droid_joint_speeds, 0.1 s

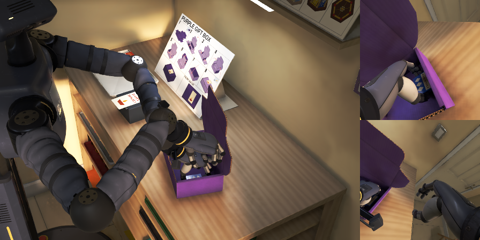R joints 92 68 -87 123 58 -69 59, 529 -263 253, 10 1 -99, 99 3 10, 39, tips 15 20 124, 24 73 125, 6 74 125, -10 40 66, -22 39 60. L joints 73 -1 -103 78 37 -75 95, 541 -110 25, 0 0 -100, -100 -2 0, 55, tips 16 -11 125, 24 -81 125, 7 -81 125, -10 -43 56, -22 -42 51. Torso joints 706. Base. Camera 264 -1206 1178, 16 77 -62, 98 -20 0

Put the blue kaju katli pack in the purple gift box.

[0.00, 0.00, 0.00, 0.00, 0.00, 0.00, 0.00, 0.60, 0.000, 0.000, 0.000, 0.000, 0.000, 0.000, 0.000, 0.000, 0.000, 0.000, 0.000, 0.000, 0.000, 0.000, 0.000, 0.00, 0.00, 0.00, 0.00, 0.00, 0.00, 0.00, 0.35, 0.000, 0.000, 0.000, 0.000, -0.013, 0.000, 0.000, -0.013, 0.000, 0.000, 0.000, 0.000, -0.005, -0.003, 0.016, 0.000, 0.000, 0.000, 0.00]
